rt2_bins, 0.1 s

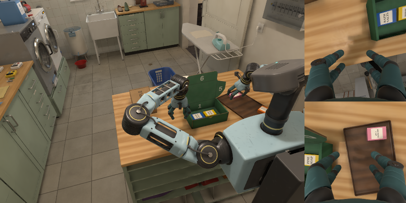R 536 -227 1000, 34 3 -94, 8 -100 -1, 71, tips 18 -44 131, 19 44 131, -19 44 131, -19 -44 131. L 420 201 1051, 10 -3 -99, -26 -97 0, 50, tips 19 33 131, 19 -34 131, -19 -34 131, -19 32 131. Base. Camera -305 473 1756, 78 -14 -62, -24 -97 -8

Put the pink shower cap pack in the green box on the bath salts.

0 136 120 126 128 127 100 92 128 128 128 128 128 128 128 128 128 128 128 128 128 128 128 128 128 128 139 128 128 128 128 128 128 128 128 128 128 128 128 128 128 128
